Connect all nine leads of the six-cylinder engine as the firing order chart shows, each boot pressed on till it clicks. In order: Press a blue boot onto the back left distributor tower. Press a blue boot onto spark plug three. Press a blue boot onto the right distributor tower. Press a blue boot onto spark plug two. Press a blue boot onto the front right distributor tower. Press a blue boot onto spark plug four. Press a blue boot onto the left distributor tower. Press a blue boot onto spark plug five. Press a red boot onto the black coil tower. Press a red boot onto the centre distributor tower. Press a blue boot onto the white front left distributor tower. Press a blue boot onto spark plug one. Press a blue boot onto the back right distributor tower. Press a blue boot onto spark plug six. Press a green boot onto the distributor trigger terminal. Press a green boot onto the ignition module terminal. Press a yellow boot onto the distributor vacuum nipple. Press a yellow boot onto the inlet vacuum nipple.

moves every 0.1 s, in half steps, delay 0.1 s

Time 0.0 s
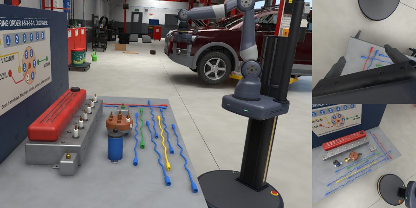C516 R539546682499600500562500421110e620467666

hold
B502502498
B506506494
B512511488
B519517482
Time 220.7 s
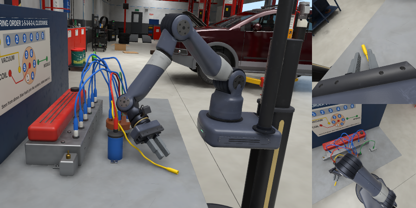C516 R514608469561558445433500426022e519504525

hold
R507504496
R517510488
R528520480
R532526475501500501500
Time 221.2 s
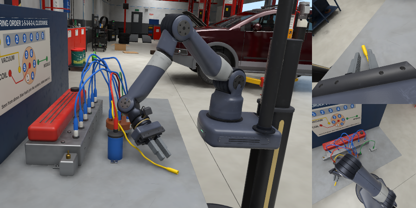C516 R515610468561558445433500426022e519504524

R529530478
R520526485
R510518493500500500500
R504510498
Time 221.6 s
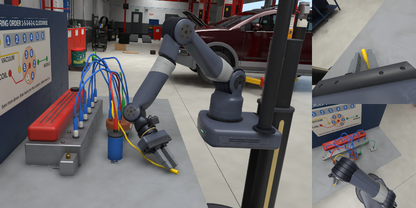C516 R521616462560558446433500426022e520508518

hold
R501500501
R501500501500500500479
hold
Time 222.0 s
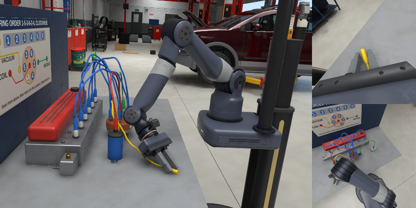C516 R522617462560558446433500426022e520509518

hold
hold
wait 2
R503490503
R501478501503500503500
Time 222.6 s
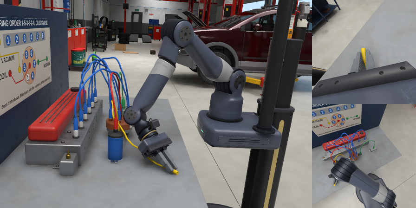C516 R521617462560558446433500426012e520509518

R497464500507496510500
R491454497513494515500
R481446493520490525500
R469442489526488533500
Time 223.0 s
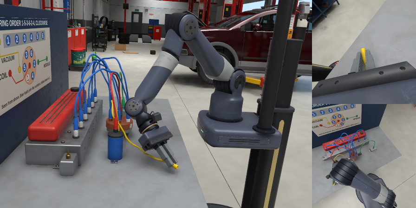C516 R521611462558565450435500424012e525502519

R453442488530488538500
R437444484529486539500
R422442483529486542500
R413446483528486543500
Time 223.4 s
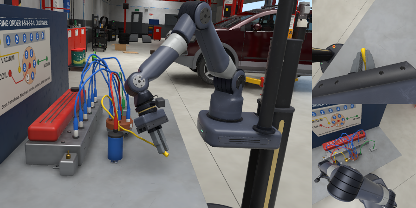C516 R510598459540587472443500418012e535492518

R403448482526486545500
R396456484525486543500
R387462485525486543500
R382470490524486545500
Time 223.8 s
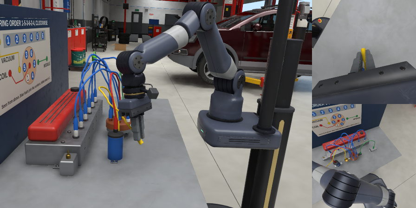C516 R489587454511599494451500413012e537494514

R380482493522484546500
R378494497521484548500
R381512502519486546500
R387526508518486545500
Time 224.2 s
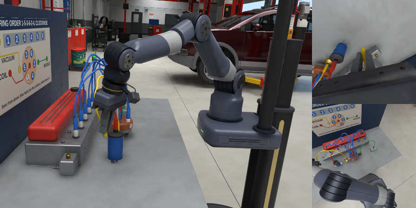C516 R463582452477597510461500408012e533505507

R401538511516486541500
R425542511512488534500
R452536509508492521500
R479524508503496508500
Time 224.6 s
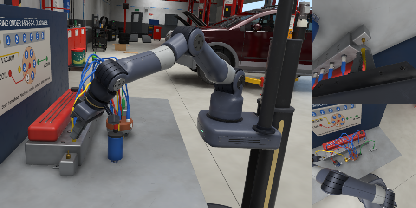C516 R441589453448584517469500405012e528515503

R493512504500498503500
R502506504
hold
hold
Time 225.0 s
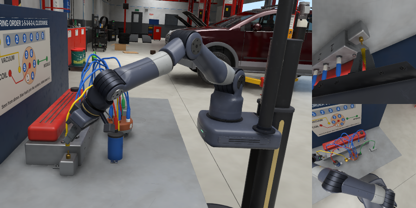C516 R438592454445582517471500404012e526518502

R501502501501500501500
R503508500502500504500
R504514501
R503518503500500503500
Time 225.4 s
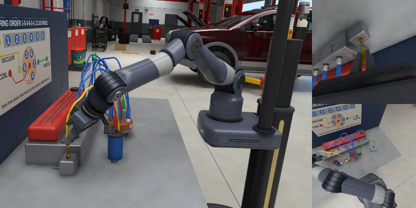C516 R438593454444581517471500404012e527518502

R503520503
R501520501
R501522501
R501528501
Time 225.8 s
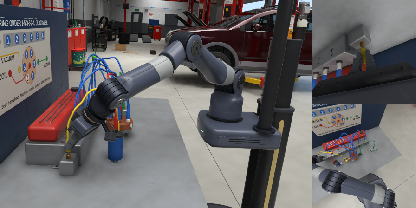C516 R438597454442580518471500404012e526520501

R501524501
R501522501
R501512501
R501506501
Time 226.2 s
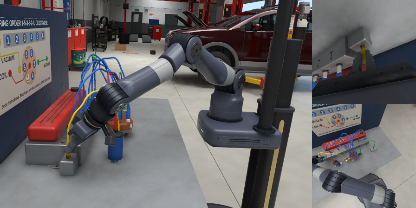C516 R438600454442579518470500404012e526521500

R501500501
R501496501
R501494501
hold
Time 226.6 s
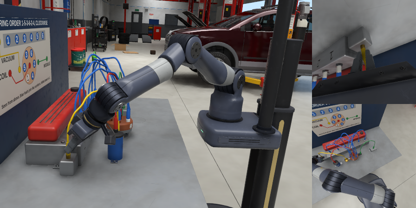C516 R438600454442580518470500404012e526521501

hold
R501494501500500500510
hold
hold
hold
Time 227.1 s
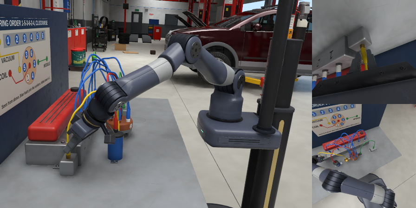C516 R438599453443580518471500404021e526521501

R506494503
R513486501
R525468497
R539450494
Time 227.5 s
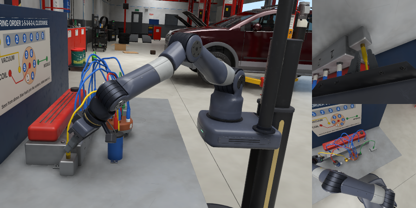C516 R439598453443580518471500404022e527519501

R559438499500500503509
R579436510500502503500
R595440525500504503500
R607450536503504503500
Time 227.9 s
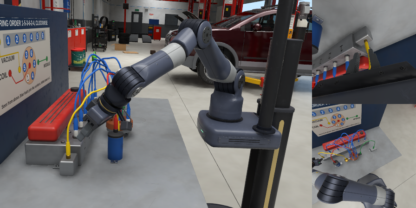C516 R451586453442579518470500405031e535506503

R614462546503504503500
R617470551501504501500
R617472557501504501500
R616474558501504501500
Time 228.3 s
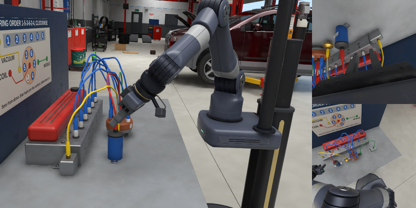C516 R475577462440578520468500405031e551488511

R612478557501504501500
R603480554501504501500
R584484548
R557490533501504499500
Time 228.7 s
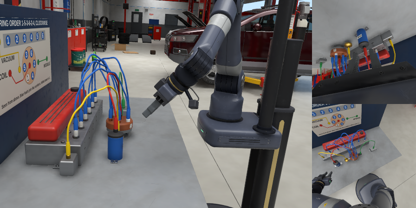C516 R499572474439576522466500406031e565476522

R529496519
R511500508
hold
hold
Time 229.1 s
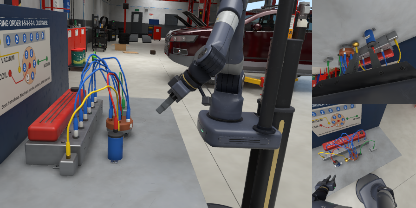C516 R508571479440576523465500406031e569473526

hold
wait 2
R499498501
hold
hold
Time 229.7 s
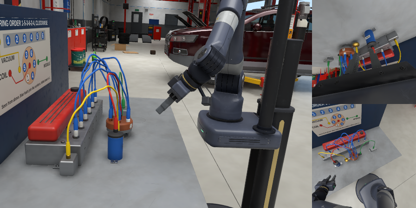C516 R507571478440577523464500407031e569473526

R500500503
hold
hold
hold
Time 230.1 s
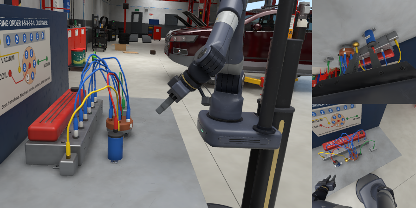C516 R507571479440577523464500407031e569473526

hold
hold
hold
hold
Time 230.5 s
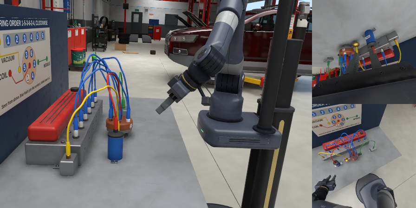C516 R507571479440577523464500407031e569473526

done
